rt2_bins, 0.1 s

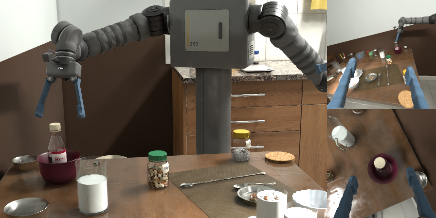R 692 -297 206, 38 7 -92, 19 -98 0, 124. L 262 472 333, 70 -71 -7, -67 -62 -41, 124. Camera 1841 502 515, -91 -36 -21, -37 93 -2

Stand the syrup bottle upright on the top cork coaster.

0 134 129 114 128 128 128 0 128 128 128 128 128 128 0
